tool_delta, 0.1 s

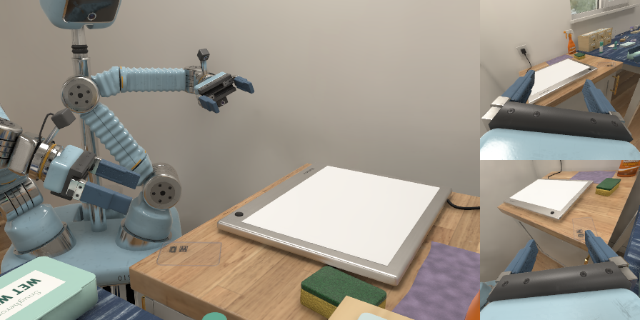R -191 280 691, 91 41 8, 8 2 -100, 93. L -20 185 1078, 48 7 -87, -82 39 -42, 94. Camera 365, 0 31 95, 100 0 0

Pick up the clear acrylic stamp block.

R496532543493495502492 L500500500500500500500
